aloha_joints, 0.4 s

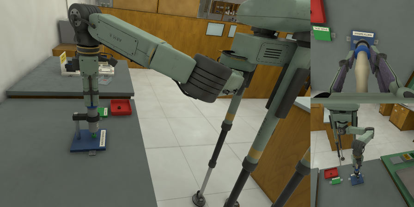R joints -61 103 77 86 77 103 133, 749 149 185, 0 -1 -100, -31 95 0, 37. Torso joints 574. Base. Camera 556 690 467, -4 -89 -46, -99 -1 11
[-1.057, 1.794, 1.344, 1.508, 1.350, 1.804, 2.323, 0.31, 0.574, 0.000, 0.000, 0.000]

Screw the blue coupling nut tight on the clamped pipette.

[-1.058, 1.793, 1.344, 1.507, 1.352, 1.804, 2.334, 0.43, 0.574, 0.000, 0.000, 0.000]
